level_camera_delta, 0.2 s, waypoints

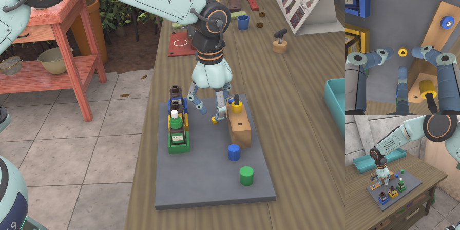R 41 545 719, 0 100 0, 97 0 -25, 36, tips 0 -26 146, 23 13 146, -22 13 146. Camera 1423, -7 60 79, 99 12 0

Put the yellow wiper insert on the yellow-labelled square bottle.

R500512500500500500492t500504500i496498500m504497500
